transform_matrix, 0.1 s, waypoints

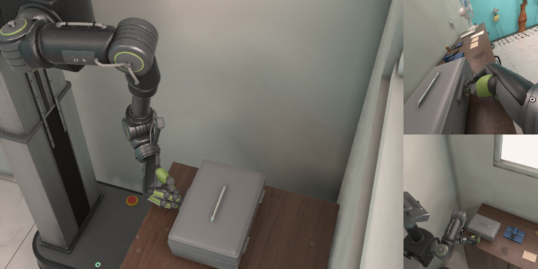R 421 -200 52, 90 -10 -43, -18 -97 -15, 0, tips 15 47 111, 24 52 110, 7 59 115, -12 46 59, -25 44 54. Camera 752 -898 1100, -24 64 -73, 94 33 -2
matrix: 0.400 -0.181 0.898 0.421 -0.211 -0.972 -0.102 -0.200 0.892 -0.149 -0.427 0.052; gripper: 0.000; thumb: 0.015 0.047 0.111; index: 0.024 0.052 0.110; middle: 0.007 0.059 0.115; ring: -0.012 0.046 0.059; little: -0.025 0.044 0.054

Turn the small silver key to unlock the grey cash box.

matrix: 0.400 -0.199 0.894 0.421 -0.451 -0.892 0.003 -0.206 0.797 -0.405 -0.447 0.049; thumb: 0.022 0.078 0.094; index: 0.023 0.048 0.108; middle: 0.004 0.034 0.102; ring: -0.012 0.046 0.056; little: -0.025 0.044 0.052
